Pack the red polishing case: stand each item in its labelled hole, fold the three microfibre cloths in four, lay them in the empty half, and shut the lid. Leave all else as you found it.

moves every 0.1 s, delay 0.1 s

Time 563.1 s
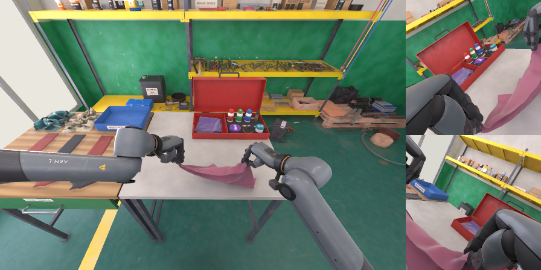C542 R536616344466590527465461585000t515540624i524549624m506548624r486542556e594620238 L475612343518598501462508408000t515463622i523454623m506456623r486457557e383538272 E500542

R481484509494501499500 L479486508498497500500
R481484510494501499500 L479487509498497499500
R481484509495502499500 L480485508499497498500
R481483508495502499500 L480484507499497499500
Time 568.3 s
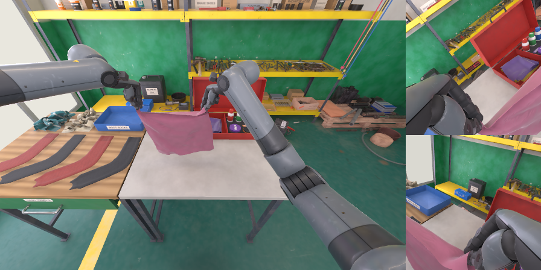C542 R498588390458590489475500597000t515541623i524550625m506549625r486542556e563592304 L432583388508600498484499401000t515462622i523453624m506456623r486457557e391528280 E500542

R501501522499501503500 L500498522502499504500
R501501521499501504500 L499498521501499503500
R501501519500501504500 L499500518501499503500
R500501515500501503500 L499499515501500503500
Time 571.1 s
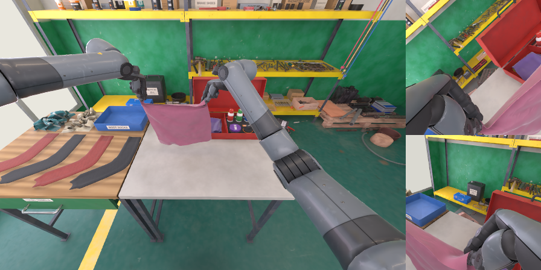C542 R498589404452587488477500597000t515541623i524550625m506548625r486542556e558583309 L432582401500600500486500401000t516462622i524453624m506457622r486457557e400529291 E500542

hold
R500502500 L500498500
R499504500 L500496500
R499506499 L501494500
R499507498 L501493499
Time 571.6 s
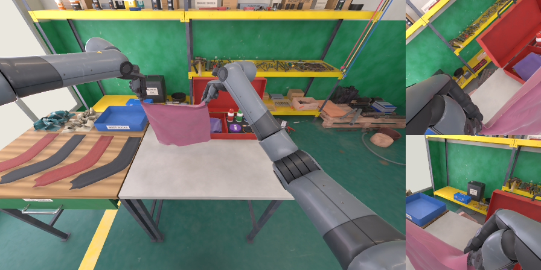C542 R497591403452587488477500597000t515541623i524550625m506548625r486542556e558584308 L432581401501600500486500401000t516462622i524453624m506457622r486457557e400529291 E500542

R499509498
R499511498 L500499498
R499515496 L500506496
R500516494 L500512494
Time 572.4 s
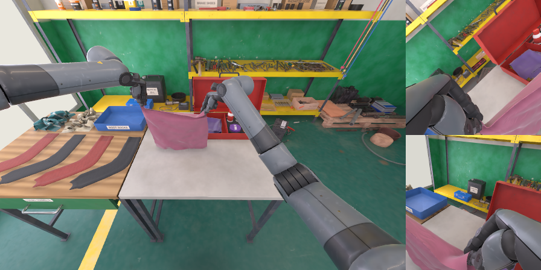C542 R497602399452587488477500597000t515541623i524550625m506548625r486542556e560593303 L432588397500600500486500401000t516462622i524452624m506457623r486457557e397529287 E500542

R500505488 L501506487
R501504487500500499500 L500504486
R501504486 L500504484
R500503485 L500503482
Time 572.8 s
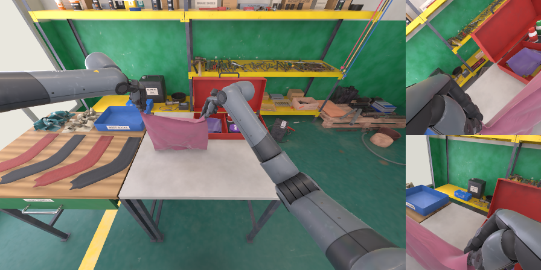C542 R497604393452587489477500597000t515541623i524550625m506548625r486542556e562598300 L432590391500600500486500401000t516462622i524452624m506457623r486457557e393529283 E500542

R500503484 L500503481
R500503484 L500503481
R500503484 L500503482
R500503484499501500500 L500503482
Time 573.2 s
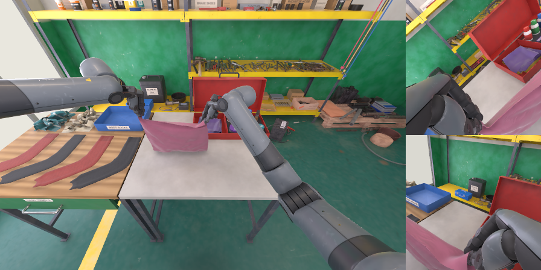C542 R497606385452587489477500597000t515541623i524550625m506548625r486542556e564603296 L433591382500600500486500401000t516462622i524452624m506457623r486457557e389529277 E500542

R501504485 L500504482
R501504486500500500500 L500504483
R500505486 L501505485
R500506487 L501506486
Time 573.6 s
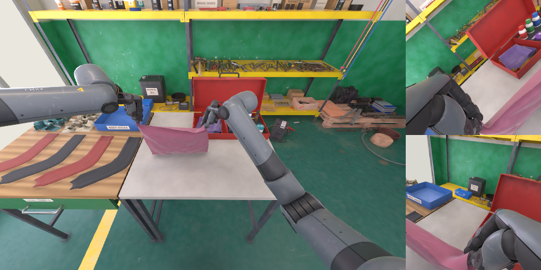C542 R498607380452587489478500597000t515541623i524550625m506548625r486542556e566608291 L433593375500600500486500401000t516462622i524452624m506457623r486457557e385529272 E500542

R500507488 L500507486e496498490
R500508488500500499500 L500508486
R500509488 L500508486
R500509488 L500509486
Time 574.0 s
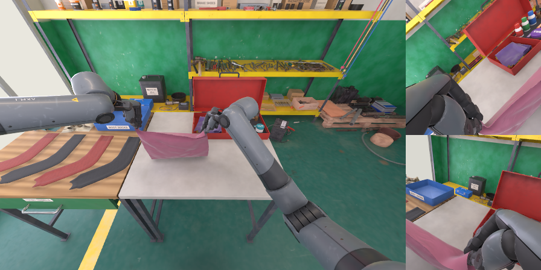C542 R498611374453588489478500598000t515541623i524550625m506548625r486542556e567611287 L433596369500600500486500401000t516462622i524452624m506457623r486457557e383529267 E500542

R500510488 L500510487
R500511488 L501511487
R500512489 L501512487
R500511489 L500512487
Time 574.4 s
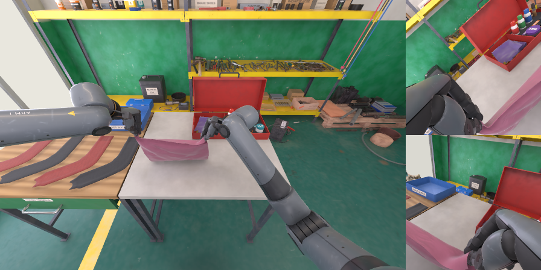C542 R498616369453588490478500598000t515541623i524550625m506548625r486542556e569615282 L433602362500600500486500401000t516462622i524452624m506457623r486457557e382531264 E500542

R500511489 L500512488
R500511489 L500512488
R500511489500501499500 L500512488
R500511489 L500511488
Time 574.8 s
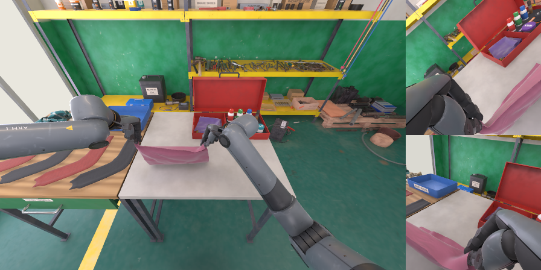C542 R498621364453588490479500598000t515541623i524550625m506548625r486542556e570618277 L433607357500600500486500401000t516462622i524452624m506457623r486457557e380532261 E500542

R500512490 L500511488
R500512490 L500512489
R500512490 L500512489
R501511490 L500512489
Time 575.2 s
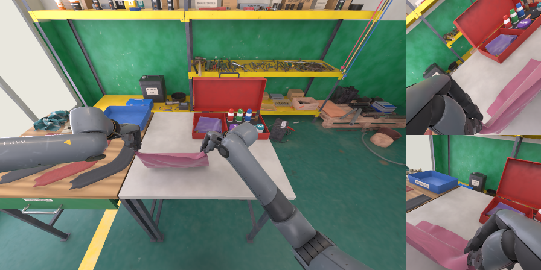C542 R498625360453588490479500598000t515541623i524550625m506548625r486542556e571621271 L433612353500600500486500401000t516462622i524452624m506457623r486457557e379534258 E500542

R501512490 L500512489
R500513490 L500513489
R500512490 L500513489
R500513491 L500513489
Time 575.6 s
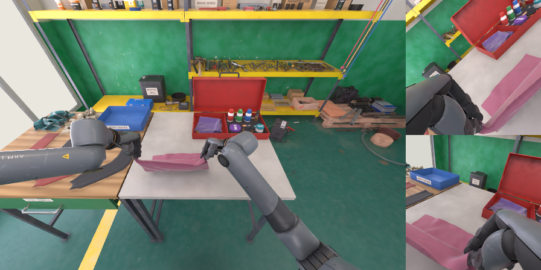C542 R498631355453588490479500598000t515541623i524550625m506548625r486542556e572623266 L433618348500600500486500401000t516462622i524452624m506457623r486457557e378535257 E500542

R500513491 L500513490
R500513491 L500512491
R501512492500501499500 L500512491
R501510493 L500511492
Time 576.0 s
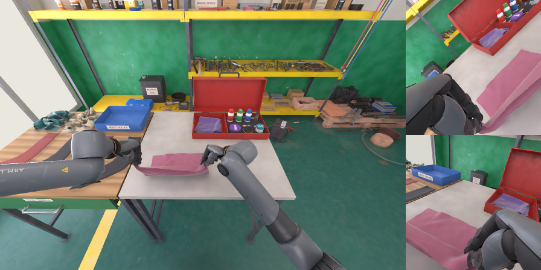C542 R499637351454588490480500598000t515541623i524550625m506548625r486542556e573624261 L434624343500600500486500401000t516462622i524452624m506457623r486457557e377537255 E500542

R500509494 L500509493
R500507495 L500507495
R500506497 L500505497
R500504498 L500503498
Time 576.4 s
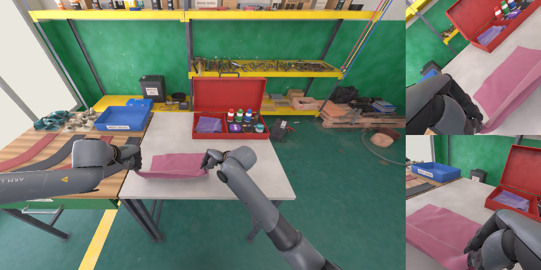C542 R499640350454588491480500598000t515541623i524550625m506548625r486542556e573625258 L434627341500600500486500401000t516462622i524452624m506457623r486457557e377538255 E500542

L500502499
hold
hold
R501500500
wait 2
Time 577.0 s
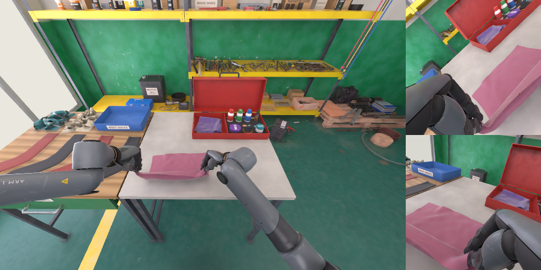C542 R499640349454588490480500598000t515541623i524550625m506548625r486542556e573625258 L434627341500600500486500401000t516462622i524452624m506457623r486457557e377538255 E500542

R500499499 L500499499
R500499498 L500497498500500501500
hold
hold
hold
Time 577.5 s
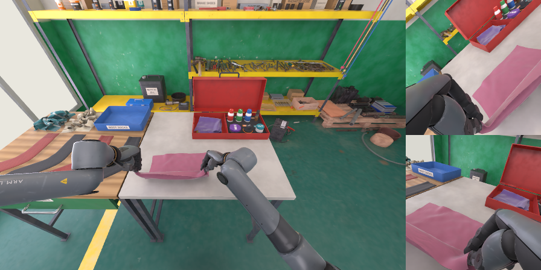C542 R499640349454588490480500598000t515541623i524550625m506548625r486542556e573625258 L434627341500600500486500401000t516462622i524452624m506457623r486457557e377538255 E500542

R500501502 L499501503
R500502504499500500500 L500502505
R500502506 L500503507499500500500
R501503507498501499500 L500504510498499500500
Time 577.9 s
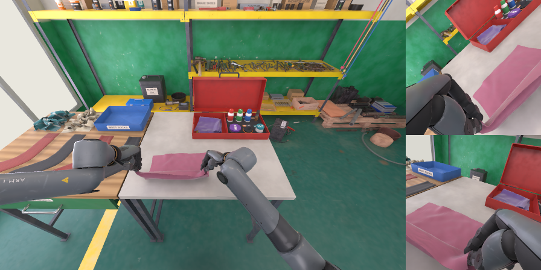C542 R499641350454588490479501598000t515541623i524550625m506548625r486542556e573625259 L434627342500600500486499401000t516462622i524452624m506457623r486457557e377538257 E500542

R501504509498502499500 L500504513498499500500e505498515
R501505511498502499500 L501504515498499500500
R501504511498501499500 L501504516498499501500
R501502510497501499500 L500504516498499501500
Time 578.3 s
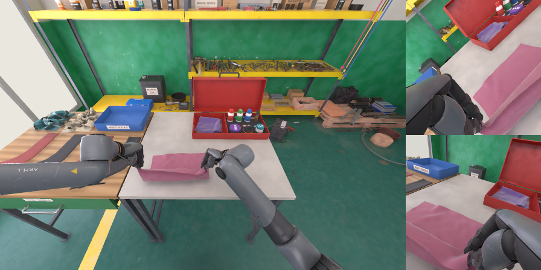C542 R499643354455589488482504598000t515541623i524550625m506548625r486542556e571624263 L434629348500600496487496401000t516462622i524452624m506457623r486457557e379538264 E500542

R500501511497501499500 L500502517498499500500
R500501511498501499500 L500502517498499500500
R501501510498502498500 L500502517498500501500
R501501510498502498500 L500502516497500501500
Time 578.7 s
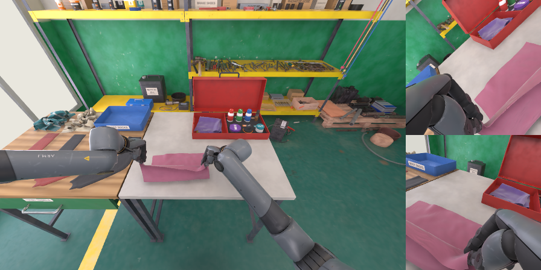C542 R499643359457589485483508598000t515541623i524550625m506548625r486542556e570623268 L434631355499600493488493401000t516462622i524452624m506457623r486457557e382539271 E500542

R501501510498501499500 L500502516498499500500
R501502510498501499500 L500503516498499500500
R501503510498501499500 L500504514498499501500
R500503510498502499500 L500505514498499501500
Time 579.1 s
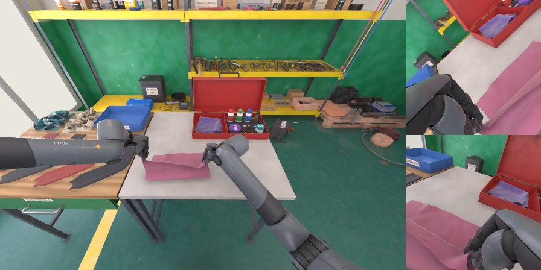C542 R499645364459589483485512598000t515541623i524550625m506548625r486542556e568621272 L433632363499599488490488401000t516462622i524452624m506457623r486457557e386539277 E500542

R500504509497502499500 L500508513498499500500
R501505509497501499500 L500510513498499500500
R501506510498501499500 L500511513497499501500
R501507510498501498500 L500511513e512504516
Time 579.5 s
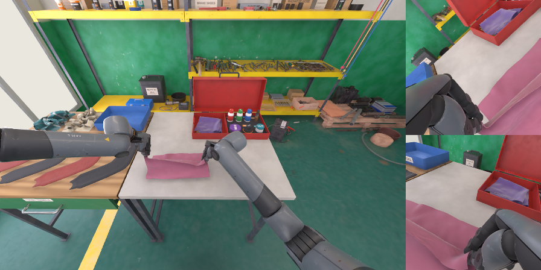C542 R499647368460589480487516598000t515541623i524550625m506548625r486542556e566619277 L433636369499599484491484402000t516462622i524452624m506457623r486457557e390541284 E500542

R501507509498501498500 L500512512498499500500e511504514
R500507508498502499500 L500513511498499500500e510505512
R500507507498502499500 L500513510498499501500
R500506506498501499500 L499512510498499501500
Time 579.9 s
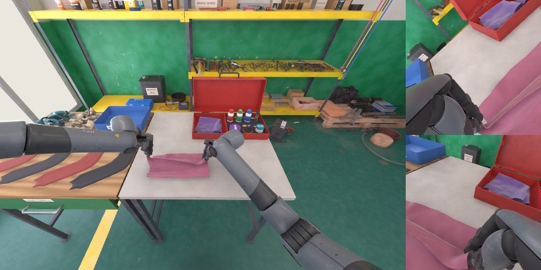C542 R499650372462590478490520598000t515541623i524550625m506548625r486542556e564617280 L433642374499598481492481402000t516462622i524452624m506457623r486457557e395544290 E500542

R501505506498501499500 L500512510498499500500
R501505506498501499500 L500513509498499500500
R501505505498501499500 L500515508498500501500
R500505504497502499500 L500514507498500501500
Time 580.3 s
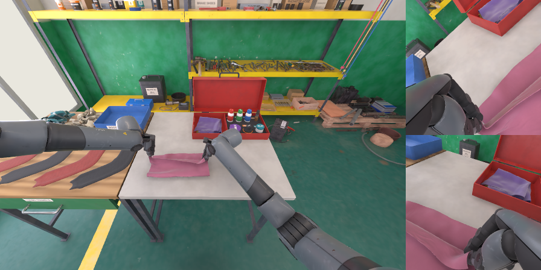C542 R499652374463590476491522597000t515542623i524550625m506548625r486542556e562615283 L433647377499597478494478403000t516462622i524452624m506457623r486457557e399548295 E500542

R500504503e502494507 L500512505498499500500
R500502503499501499500e506494507 L499511503
R501501502499501499500e505495506 L500508502499499500500
R500501500499500499500e504496505 L500505501
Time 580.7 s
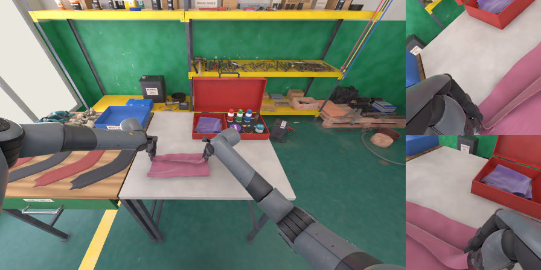C542 R499654375464589474493525597000t516542623i524551625m506548625r486542556e563613285 L433653379499597475494475403000t516462622i524452624m506457623r486457557e402552297 E500542

L500503501
R501500500
hold
hold
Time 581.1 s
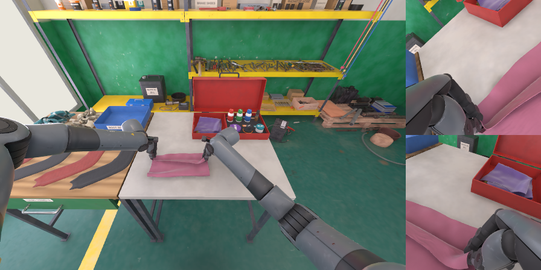C542 R499654375464590473493526596000t516542623i524551625m506548625r486542556e564612286 L433654380499597475495475403000t516462622i524452624m506457623r486457557e402552298 E500542

hold
R500500502498500500500 L499500500499500501500
R500501504496500499500 L499501501497500501500
R500501507494500498500 L500501503496500501500
R500501508493500498500 L500502503495501501500
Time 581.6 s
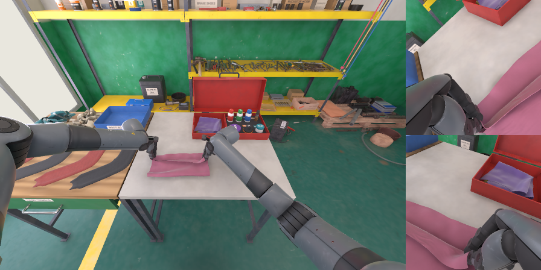C542 R499655377465589470493530595000t516542623i524551625m506548625r486542556e562610290 L433654380498596472495472404000t516462622i524452624m506456623r486457557e404553299 E500542

R500500507494500498500 L501502502495501500500
R500500505495500499500e497488512 L500501501496500500500
R500499502e501492508
hold
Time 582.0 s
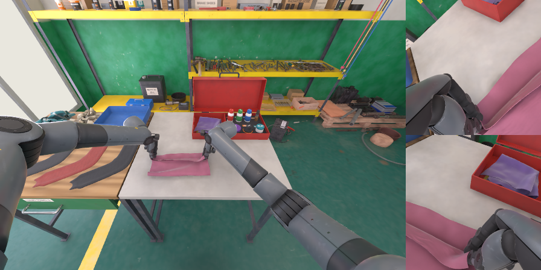C542 R499655379467587462494538592000t516542623i524551625m506548625r486542556e560605294 L433655381498594466494466406000t516462622i524452624m506456623r486457557e406554300 E500542

hold
R500500500
Rt506533482i498479490m500484489 Lt505472487
Rt504522489i499488494m500493494r500500502 Lt503480492i499508496m500503496r500501502
Rt502500498i501505500m500509499r500498506 Lt502499499i501492500m500487500r500502506
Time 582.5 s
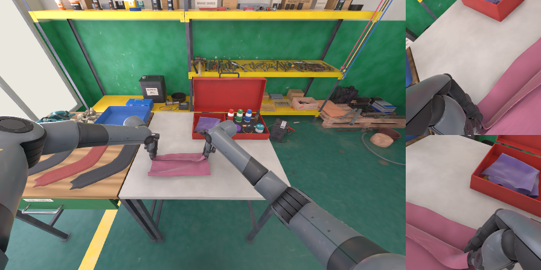C542 R499655379467587462494538592000t516542623i524551625m506548625r486542556e560605294 L433655381498594466495466406000t516462622i524452624m506456623r486457557e406554301 E500542

Rt501483500i501512499m500515499r500499507 Lt501513502i502480501m500475503r500501507
Rt500480501i502517500m500519500 Lt500518503i502482501m500478502r500502507
Rt500482501i502516499m500515500r500499505 Lt499516502i502484500m500484501
Rt500493501i501508500m500508501 Lt500506500i501494499m500495499r500501503
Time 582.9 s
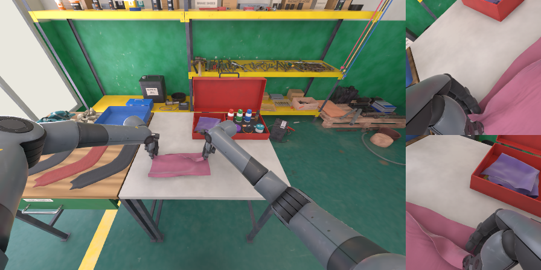C542 R499655379467587462494538592027t517525623i525568625m506568624r487541564e560605294 L433655381498594466495466406028t517476624i525431625m506431625r487460566e406554301 E500542

Rm500502500 Lt500501500m500499500r500500501
Rt500501500r500500501 Lm500501500
Rm500499500 Li500501500
hold
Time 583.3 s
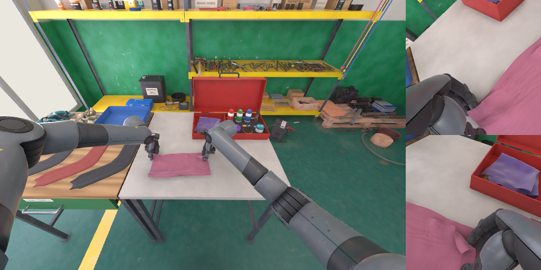C542 R499655379467587462494538592030t517524623i526570625m506570624r487540567e560605294 L433655381498594466495466406030t517477624i526430624m506430624r487460567e406554301 E500542

hold
R500500502 L500500501
R500500505 L500500503
R499500509 L500500505
R499500512500500499500e496488511 L500499507
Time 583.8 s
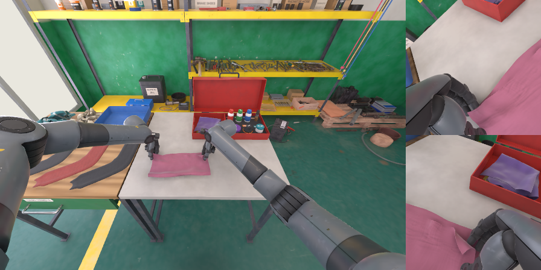C542 R499655381467587462494538592030t517524623i526570625m506570624r487540567e558603296 L433655382498594466495466406030t517477624i526430624m506430624r487460567e407555301 E500542

R499500515e496483514 L500499510
R500499517501500499500 L499499511
R498497513502498499500 L499497508502501500500
R498495509504496498500 L499495505503502500500
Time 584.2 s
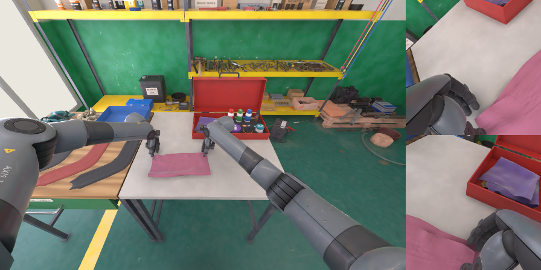C542 R498655387470588463493537593030t517524623i526570625m506570624r487540567e555596301 L433654386498594467494467406030t517477624i526430624m506430624r487460567e409557302 E500542

R499493505504496498500 L498493502503503499500
R499493502504496498500 L499493501503503499500
R499493501504496498500 L500494501503503500500
R499494502504496498500 L500495501502503500500
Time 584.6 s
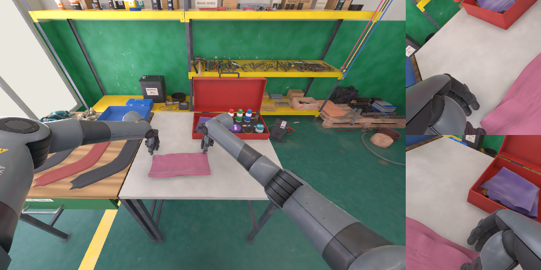C542 R498652389475591466488532594030t517524623i526570625m506570624r487540567e555596302 L432651387497596471490471405030t517477624i526430624m506430624r487460567e408555301 E500542

R499494502504495498500 L499495500502503499500
R499493502504495498500 L499494500503503499500e495493498
R499493501504496498500 L499494501503502499500
R499493501504496498500 L499494501503502500500
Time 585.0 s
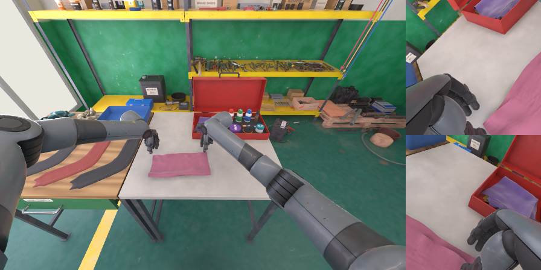C542 R498649390479593471482526595030t517524623i526570625m506570624r487540567e556595302 L432649388497597475485475404030t517477624i526430624m506430624r487460567e406553300 E500542

R500494501503495498500 L499494500503503500500
R499494502503495498500 L500494500503503499500
R499493502504496497500 L499494501502503499500
R499493501504496497500 L499494501502503499500
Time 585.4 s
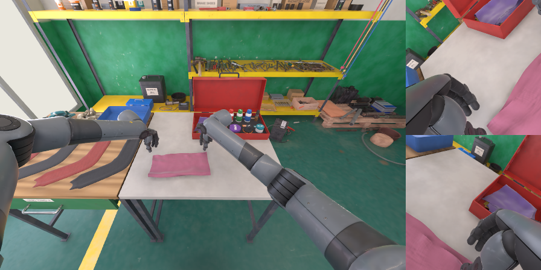C542 R497647391485596475476521595030t517524623i526570625m506570624r487540567e557595302 L431647388496598479481479404030t517477624i526430624m506430624r487460567e404552299 E500542

R499495501503496498500 L499495500503502500500
R500495501503497499500 L499496500502502500500
R500496501502498499500 L500497500
R500498500501498499500 L500498500501501500500
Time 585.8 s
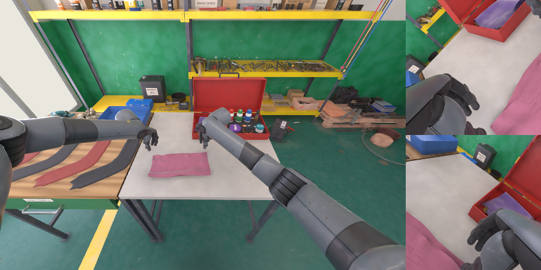C542 R497645392488597478472518594030t517524623i526570625m506570624r487540567e558595303 L431645388496598482478482404030t517477624i526430624m506430624r487460567e402551298 E500542

R499499500
R500500500
hold
hold
R499499499501499500500t500494500i501506500m500506500 L500498499500501499500
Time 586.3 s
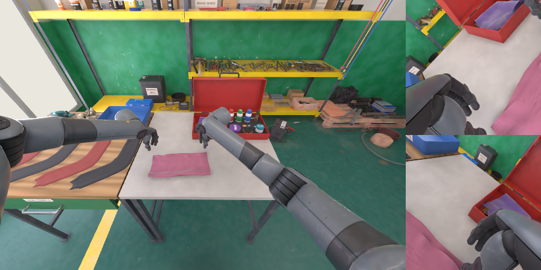C542 R497645392489597479471518594030t517523623i526571625m506570624r487540567e557595303 L431645388496598483477482404030t517477624i526430624m506430624r487460567e402551297 E500542

R497499498502497500500t500488500i501511500m500512500 L498497498501502499500
R495499496502493500500t500485500i501514500m500515500 L495495496502503499500
R493498494503490500500 L493494493502505499500
R492497492505488499500 L492492491503506499500
